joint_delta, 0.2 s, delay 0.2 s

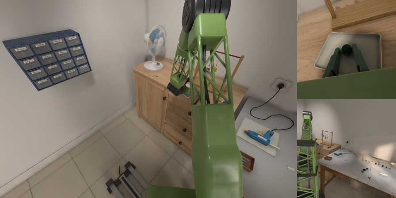R joints -7 42 124 -128 50 -13, 872 -46 838, 68 -52 -51, -61 -79 0, 34. Torso joints 534. Base. Head 5 42. Camera 23 202 1462, 74 7 -67, 9 -100 0

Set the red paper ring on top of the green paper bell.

R498494502510497492508 B500500500 E501500
